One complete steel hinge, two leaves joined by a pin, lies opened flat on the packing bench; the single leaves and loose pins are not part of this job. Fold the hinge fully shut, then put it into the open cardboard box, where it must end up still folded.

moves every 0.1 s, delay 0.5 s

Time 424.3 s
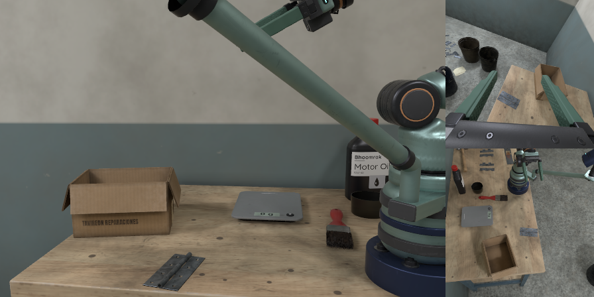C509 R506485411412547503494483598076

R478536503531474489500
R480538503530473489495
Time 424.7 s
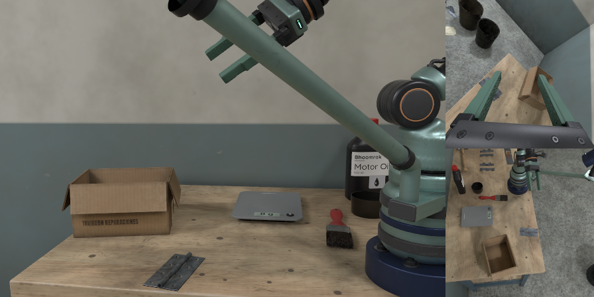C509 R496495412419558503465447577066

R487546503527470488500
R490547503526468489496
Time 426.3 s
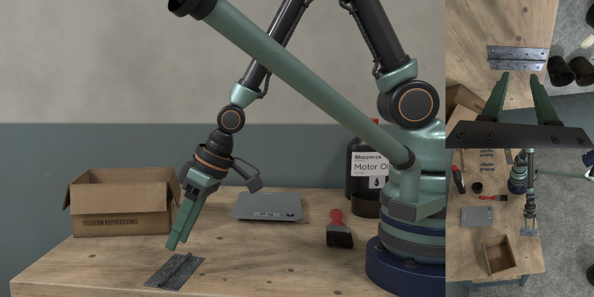C509 R478571416458591503471490405037

hold
R501506500
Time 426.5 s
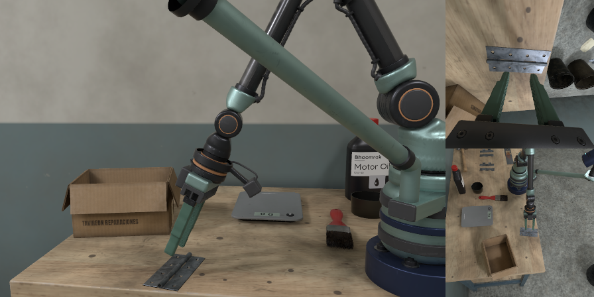C509 R478572416459591503472490405036

R501513500
R501516500
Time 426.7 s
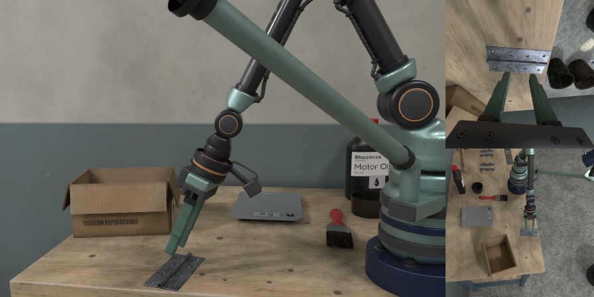C509 R478572416459591503472490405034

R500516500
R500512500
R500507500
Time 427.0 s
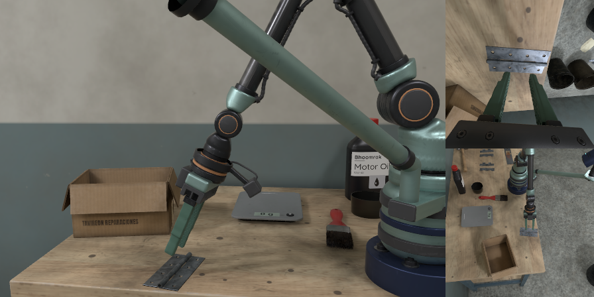C509 R478572416459591503472490405034

R501505499
R502506499
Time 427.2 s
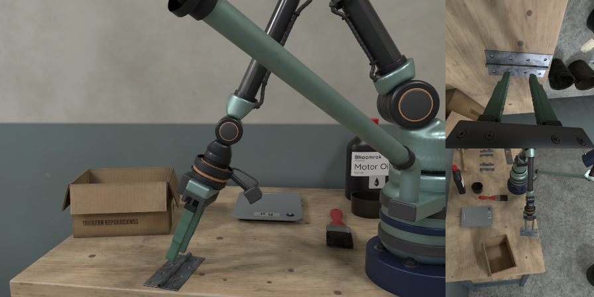C509 R478576416459591503472490405034

R504507498
R506508497500500499503
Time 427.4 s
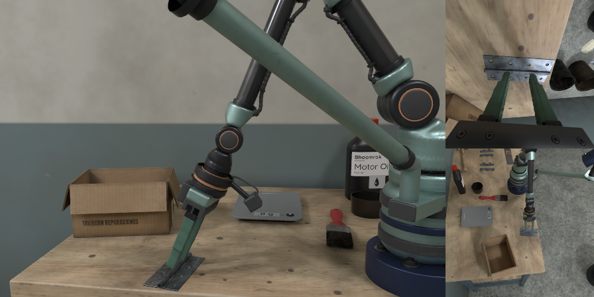C509 R478579416459591503472490405034

R508509496500500499503
R509510496
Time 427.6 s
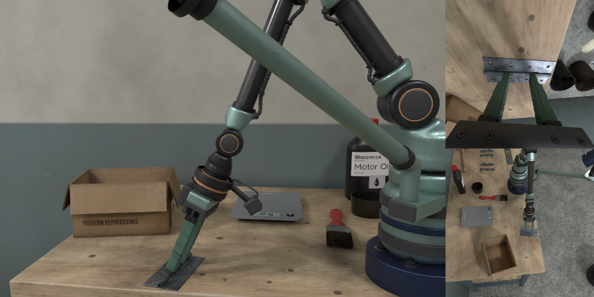C509 R478580416459591503472490405034

R509510496
R508509496
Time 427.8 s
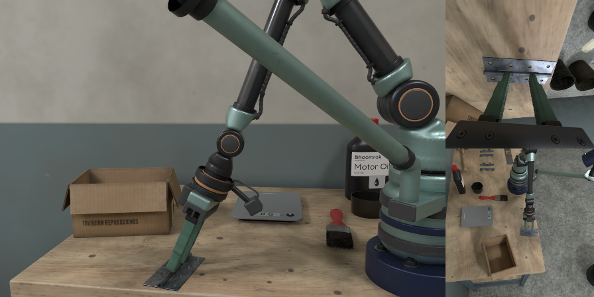C509 R478580416458591503472490404033

R508508495
R508508495499501497500
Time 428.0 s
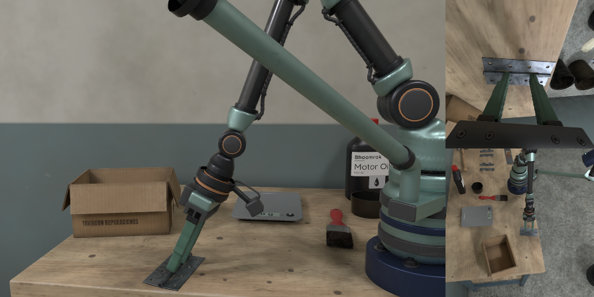C509 R478580416457590503473490404035

R508508495
hold
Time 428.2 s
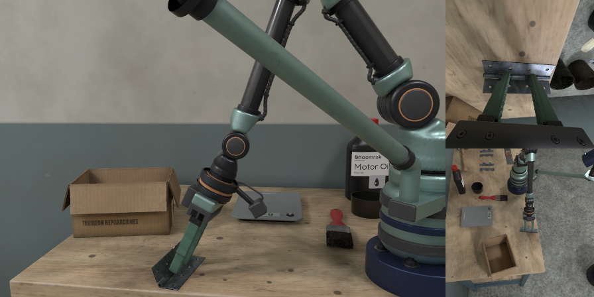C509 R480580415457590503473490404035

hold
hold
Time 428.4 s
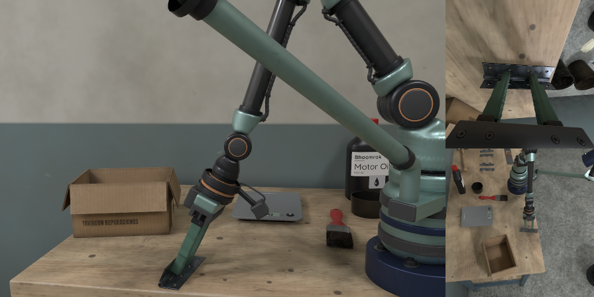C509 R480581415456590503473490404035

R504503497
R504497499
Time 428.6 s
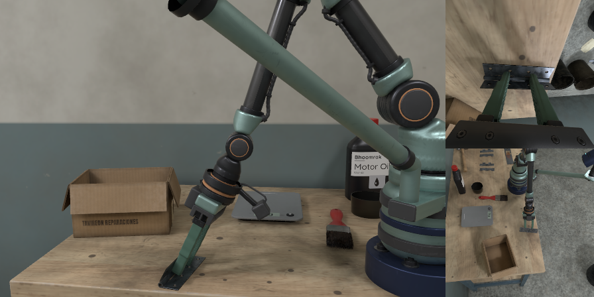C509 R481581415457590503473490404036

R506487499
R508478498499501499500
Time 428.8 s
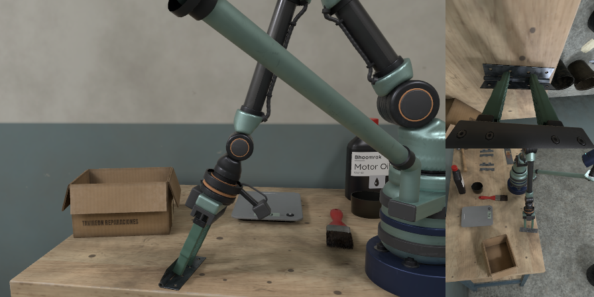C509 R481581415457590503473490404036

R504478499499501495500
R496482501499501489500
R487489503498501485500
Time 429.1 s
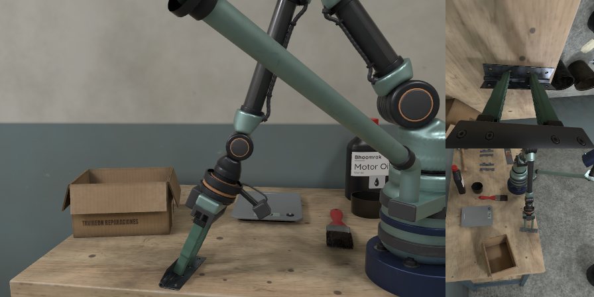C509 R481581415458591503473490404036

R483498504498502483500
R489508502498501482500
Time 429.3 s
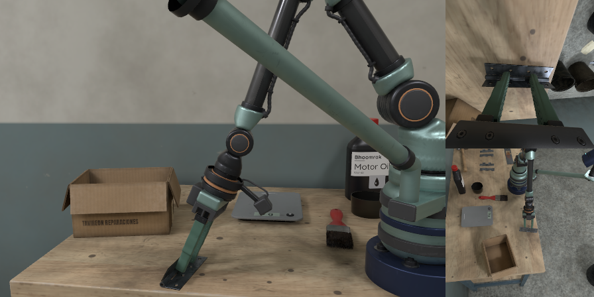C509 R483578415459591503472490405036

R498515500498500483500
R506516497499500487500
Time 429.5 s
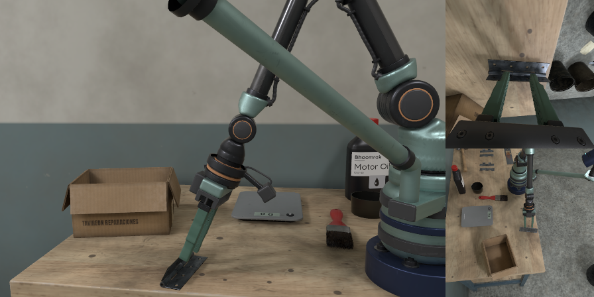C509 R484574415462592503471491405036

R512515496499500492500
R513514496500500496500
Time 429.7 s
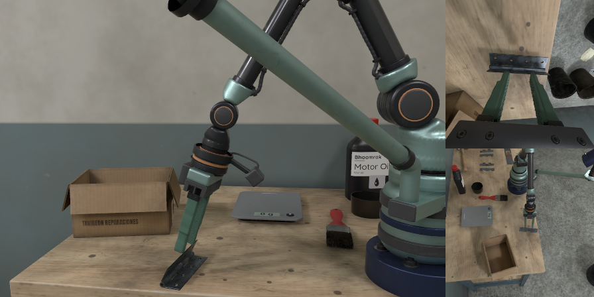C509 R481571416472596502469493405036

R509514497
R505512498
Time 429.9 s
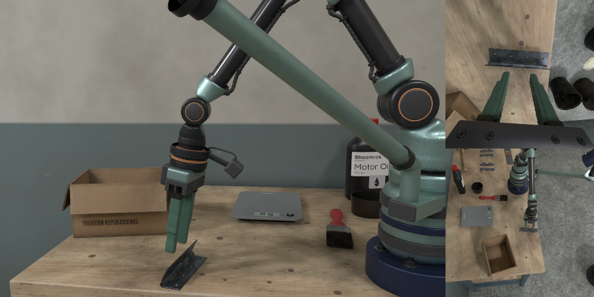C509 R478572416485599501467496406036

R501507499500503500500
R499500500500515499500
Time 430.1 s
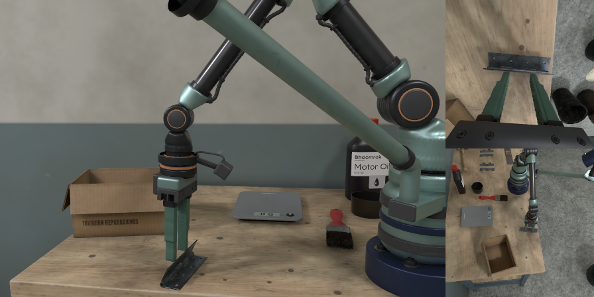C509 R479576416496600500467499406036

R498495502500529499504
R498493503500538500500
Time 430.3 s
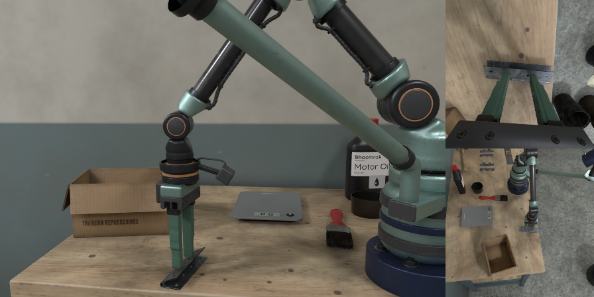C509 R482579415500600500467500406036

R499494504500542500508
R500496504500543500500
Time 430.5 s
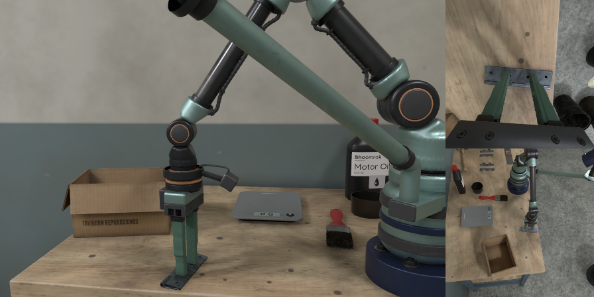C509 R483581415500600500467500406036

R500498504500543500505
R500499505500544500500
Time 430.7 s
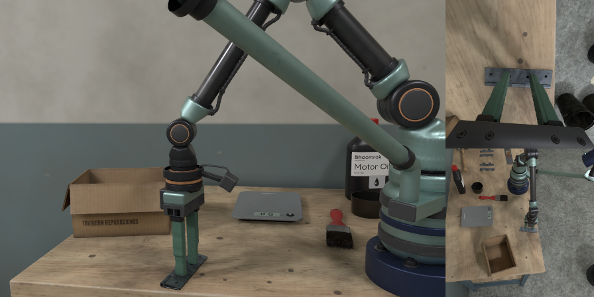C509 R483581415500600500458500409036

R500498505500544500504
R500498504500543500500
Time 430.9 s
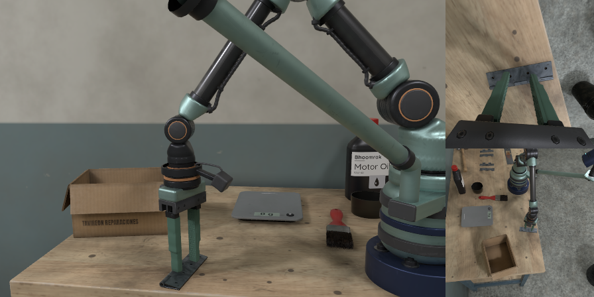C509 R483579415500600500435500424036

R500499503500540500500
R500499502500525500500
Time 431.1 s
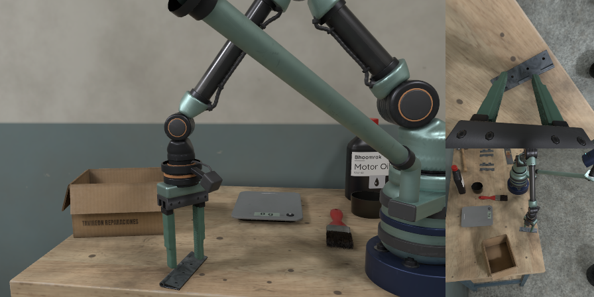C509 R483578416500600500414500448044

hold
hold
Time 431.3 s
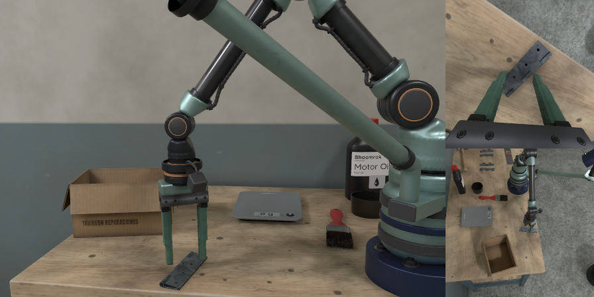C509 R483578417500600500402500479048

hold
R502507501
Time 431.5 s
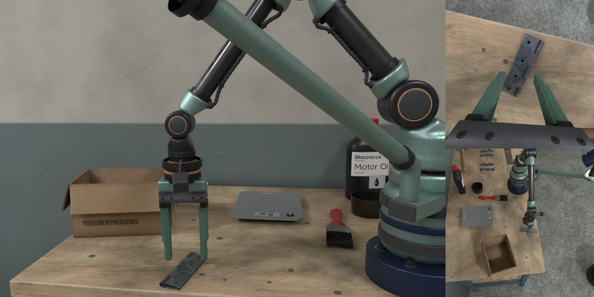C509 R483578418500600500401500512052

R504514501500499500500
R503514501
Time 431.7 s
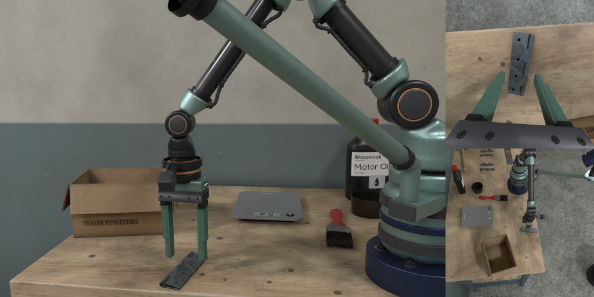C509 R483578418500600500405500532052

R501510500
hold
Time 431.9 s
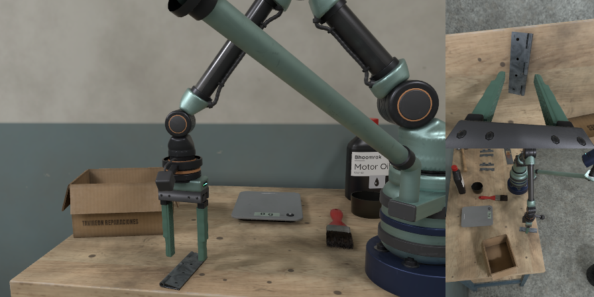C509 R483577419500600500406500533052

hold
R500502500500500500460
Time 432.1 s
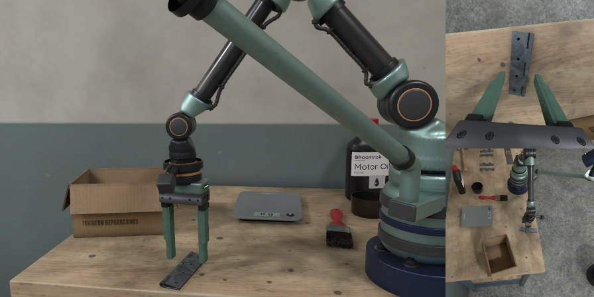C509 R483580419500600500406500533052

R500502500500500500460
R500502500500500500460
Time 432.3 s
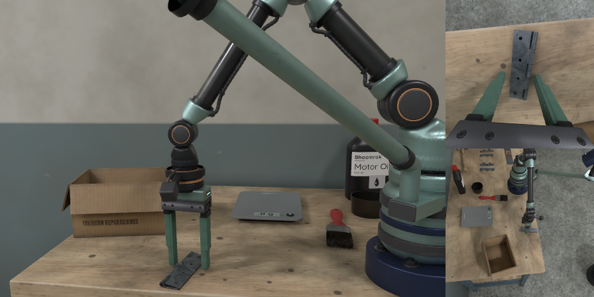C509 R484582419500600500405500532052

R501501500500500499490
R501501500500499499490
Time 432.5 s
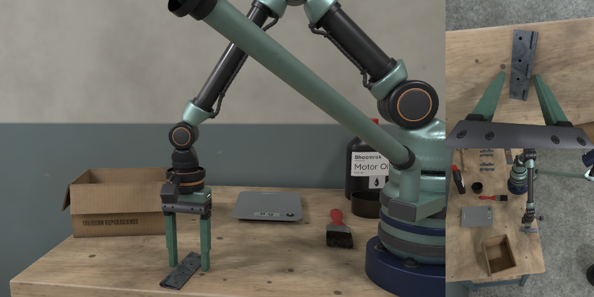C509 R484583419500600500405500532052

R501502500500499500490
R501502499500500500500
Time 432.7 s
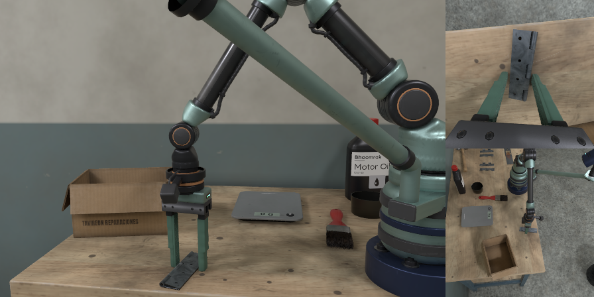C509 R483583419499600500405499532036

hold
hold
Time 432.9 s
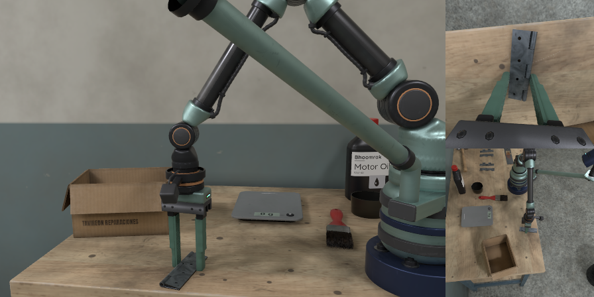C509 R483583419499600500405500532036

hold
hold
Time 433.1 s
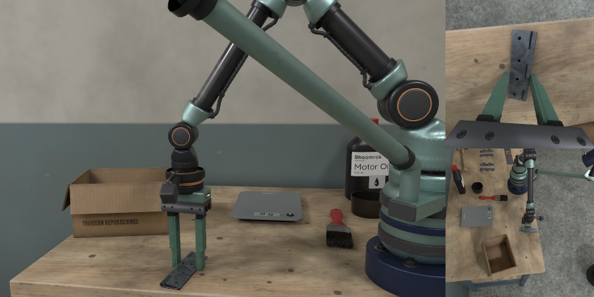C509 R483583419500600500405500532036

R501493500
R499483501500501500500
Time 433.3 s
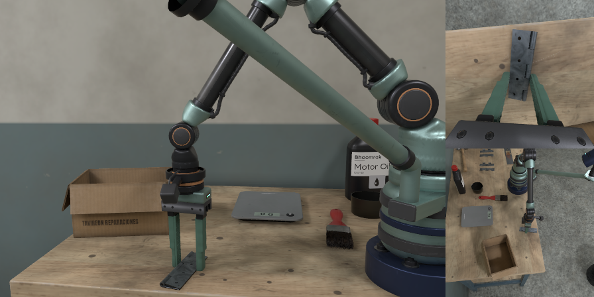C509 R484583419499600500405499532036

R491472507501504505500
R484465514501507511500
R479461520502511516500
R476460525502513518500
R477460528502514519500
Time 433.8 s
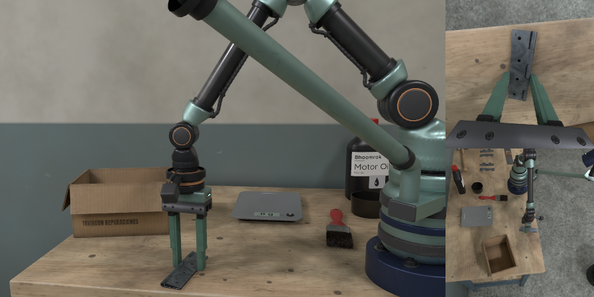C509 R484582419500600500405500532036

R478460530501514518500
R479462533500515515500
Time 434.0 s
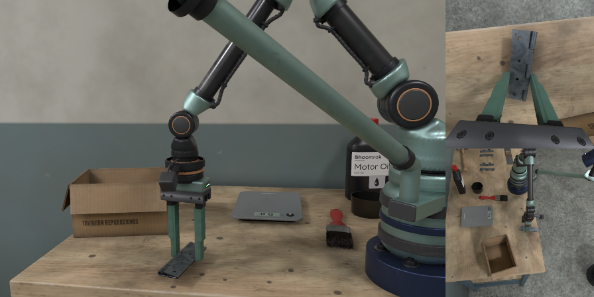C509 R482576420497600500406497535036

R479467536499516510500
R478476539497516503500
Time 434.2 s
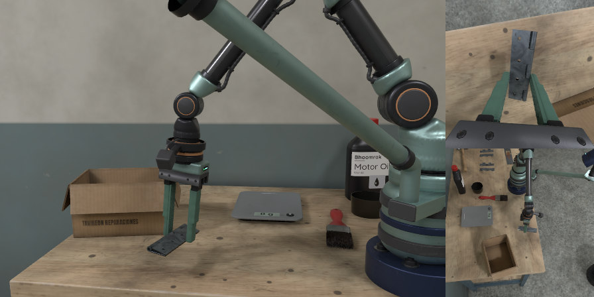C509 R478568424485599502410486542036

R478486541495516497500
R480496539494514492500
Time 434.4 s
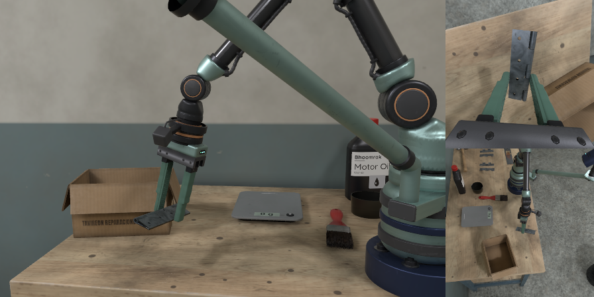C509 R473559430472596506418473550036

R482503535493512488500
R485505531493511488500
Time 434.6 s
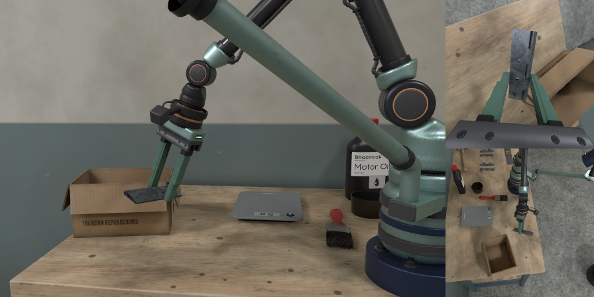C509 R468550437462592509428464559036

R488503527495509490500
R489501524495508492500
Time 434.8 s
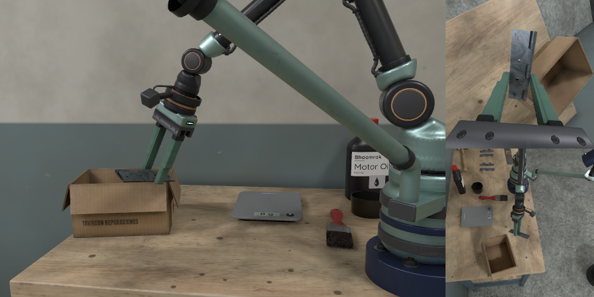C509 R463545445460591512437464568036

R490501522496508492500
R491501519496506493500
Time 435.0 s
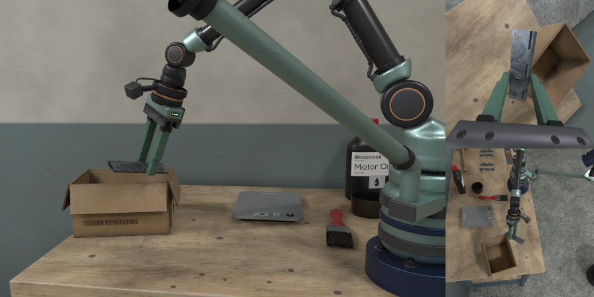C509 R458544453468594512443471577036

R493500515497505495500
R494499513498504496500
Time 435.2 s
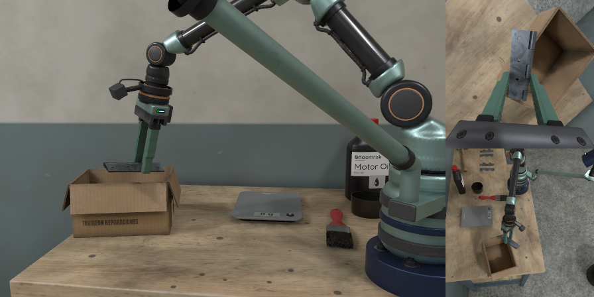C509 R455545460478597509447481583036

R496499510498503497500
hold
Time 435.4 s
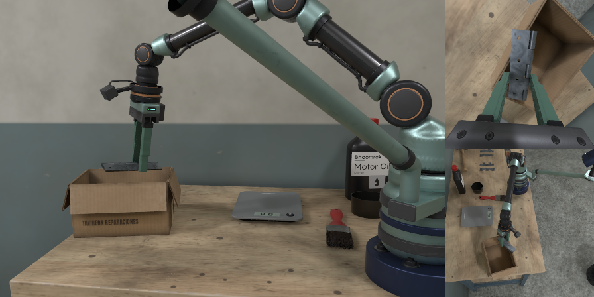C509 R453546465486599506451488586036

hold
hold
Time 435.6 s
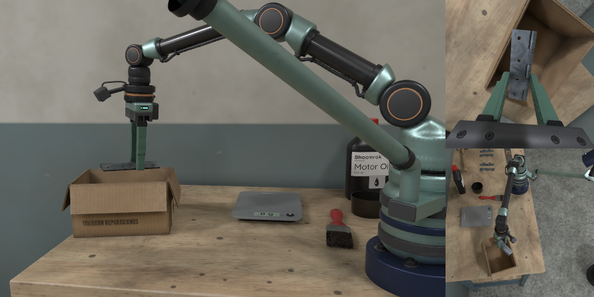C509 R451546469492600503455493589036

hold
R500499501
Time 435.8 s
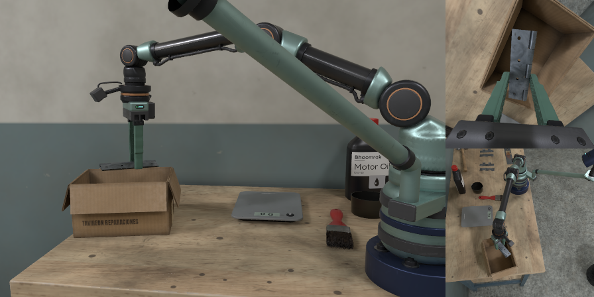C509 R450547472496600502458497591036

hold
R499499501
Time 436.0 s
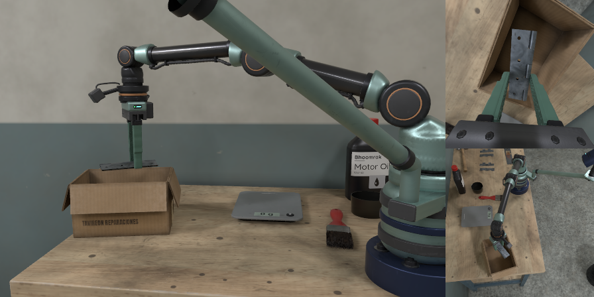C509 R450547473498600501459498591036

R499499501
hold
hold
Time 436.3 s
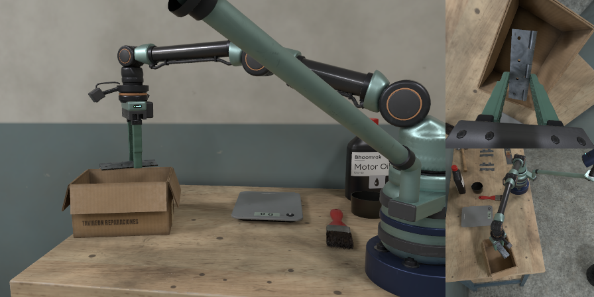C509 R450547473497600501459498591036

R500509500
R500521500
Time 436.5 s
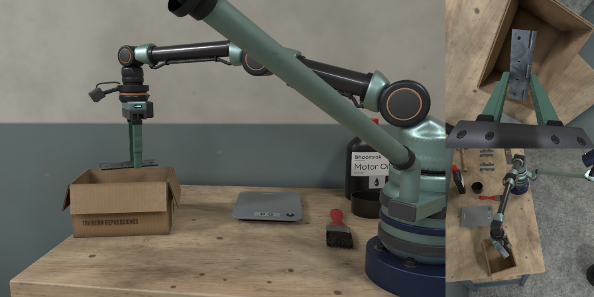C509 R450546473497600501459498591036

R500531500500500499500
R500537500
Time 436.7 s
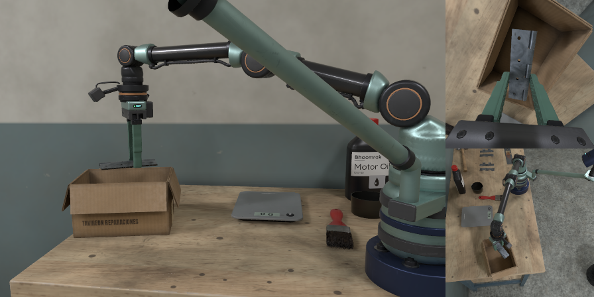C509 R450546474497600501459498591036

R501540500500500499500
R501540500
